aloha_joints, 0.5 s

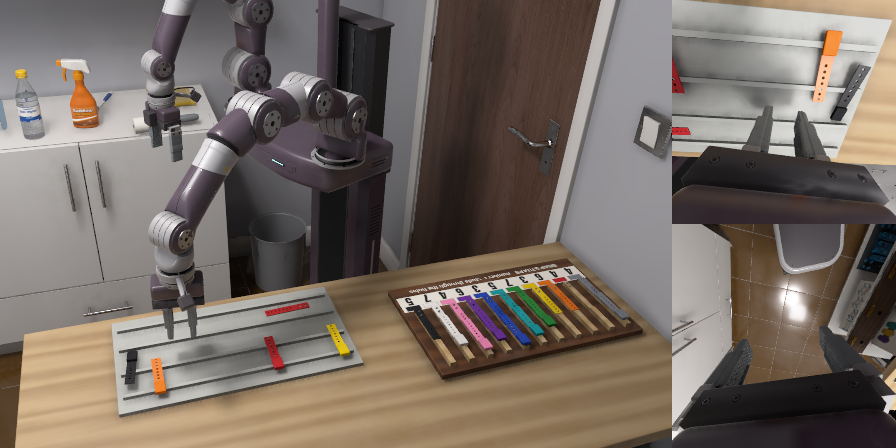R joints 3 -7 36 123 0 27 -3, 308 -202 178, 0 0 -100, 0 100 0, 94. L joints 15 59 15 54 0 51 -134, 576 328 71, 1 0 -100, 88 -48 1, 32. Torso joints 724. Base. Camera 1026 1266 950, -57 -63 -53, -76 65 3
[0.264, 1.030, 0.270, 0.947, 0.005, 0.885, -2.339, 0.34, 0.053, -0.116, 0.631, 2.147, -0.008, 0.473, -0.045, 1.00, 0.724, 0.000, 0.000, 0.000]

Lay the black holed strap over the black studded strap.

[0.260, 1.041, 0.264, 0.937, 0.002, 0.893, -2.333, 0.34, 0.058, -0.106, 0.631, 2.137, -0.005, 0.475, -0.053, 1.00, 0.724, 0.042, -0.017, -0.002]
